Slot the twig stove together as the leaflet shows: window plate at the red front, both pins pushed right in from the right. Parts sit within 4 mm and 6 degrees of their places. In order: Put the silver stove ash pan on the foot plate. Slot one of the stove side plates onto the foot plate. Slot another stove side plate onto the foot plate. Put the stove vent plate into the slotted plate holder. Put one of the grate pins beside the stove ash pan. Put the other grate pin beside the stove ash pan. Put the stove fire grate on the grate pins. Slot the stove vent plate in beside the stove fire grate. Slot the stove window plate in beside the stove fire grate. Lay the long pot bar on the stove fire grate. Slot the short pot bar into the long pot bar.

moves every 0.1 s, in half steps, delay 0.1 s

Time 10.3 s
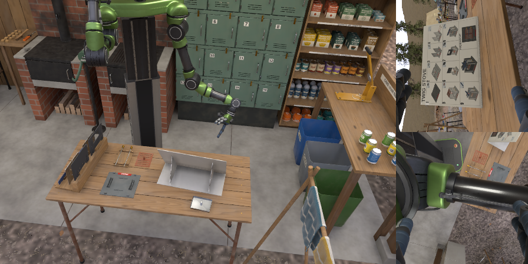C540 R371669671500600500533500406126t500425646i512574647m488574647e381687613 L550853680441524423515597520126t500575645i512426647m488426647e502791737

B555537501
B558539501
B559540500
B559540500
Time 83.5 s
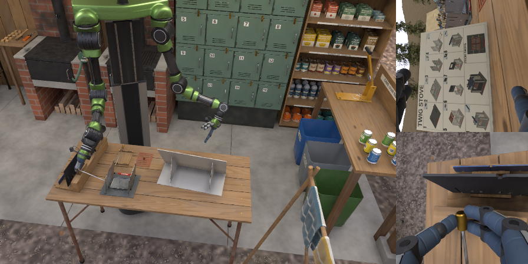C540 R328857584457589487503515599008t500487644i512511646m488512646e343794693 L521853669441524423514597519126t500575645i512426647m488426647e473791726

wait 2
R502500501499502497500
R507502500
R512506500499502495500
R515508497499502495500
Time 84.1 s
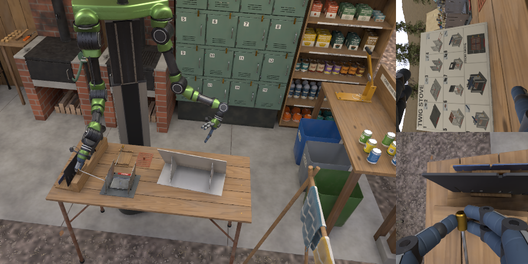C540 R328858584457590487504516599008t500487644i512511646m488512646e343794692 L522853669441524423514597519126t500575645i512426647m488426647e473791726

R517510498
R522510499
R528514500
R536516498
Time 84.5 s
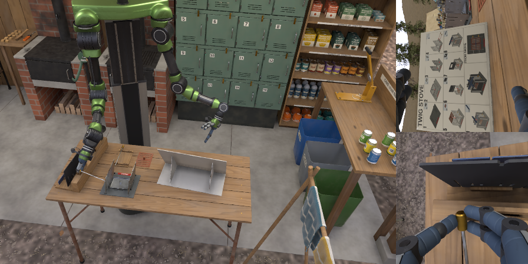C540 R331859583459590487505516599008t500487644i512511646m488512646e343794692 L522853669441524423514597520126t500575645i512426647m488426647e473791726

R543520498501500498500
R546524497500500496500
R539528497499500490500
R532532498499500486500
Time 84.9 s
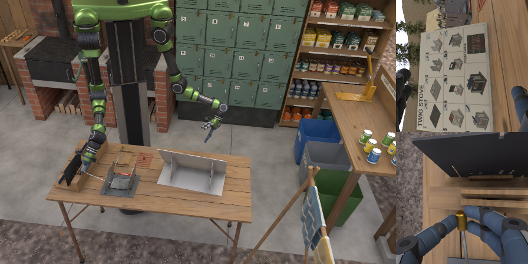C540 R337862582459591488505516599008t500487644i512511646m488512646e344794689 L522853669441524423514597519126t500575645i512426647m488426647e473791726

R524534498498500483500
R522532499498500480500
R521532500497500477500
R523530500497500477500m500480490
